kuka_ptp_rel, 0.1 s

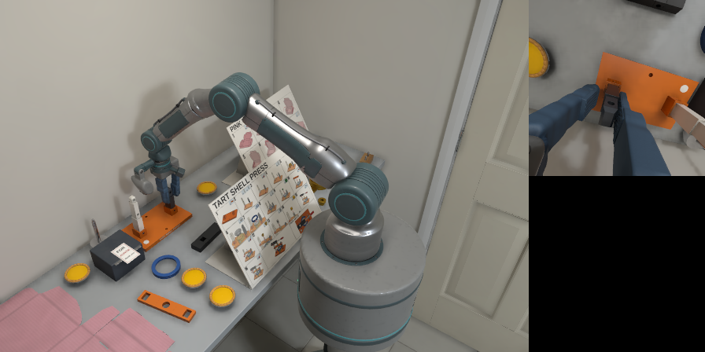R joints 13 58 74 0 48 7, 689 -146 86, 0 1 -100, 34 94 0, 29. Torso joints 310. Base. Camera -8 939 1119, 24 -76 -60, -96 -30 0

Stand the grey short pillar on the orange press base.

PTP_REL {A1 0.09, A2 -1.29, A3 0.22, A4 0.34, A5 1.06, A6 -0.05}
